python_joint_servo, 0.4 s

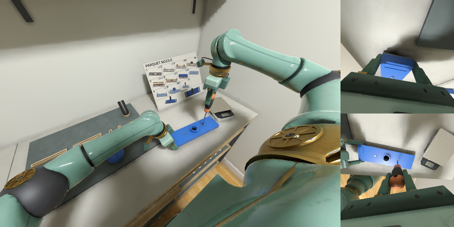R joints 39 87 -15 120 141 -129 -117, 373 -430 214, 2 -1 -100, 27 -96 1, 31. L joints 79 -16 -93 66 97 -70 2, 400 -241 28, -7 -43 -90, 99 -15 0, 79. Torso joints 282. Base. Head -37 44. Camera 154 -49 521, 57 -43 -70, -60 -80 0
right.servo_j([0.677, 1.515, -0.260, 2.101, 2.453, -2.258, -2.043])
right.gripper.move(0.031)
left.servo_j([1.372, -0.274, -1.625, 1.153, 1.701, -1.222, 0.026])
left.gripper.move(0.079)
torso.move(0.282)
base.move(0.000, 0.000, 0.000)
head.move(-0.642, 0.771)

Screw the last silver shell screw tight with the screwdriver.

right.servo_j([0.660, 1.528, -0.271, 2.101, 2.421, -2.213, -1.991])
right.gripper.move(0.022)
left.servo_j([1.370, -0.280, -1.627, 1.141, 1.703, -1.224, 0.023])
left.gripper.move(0.069)
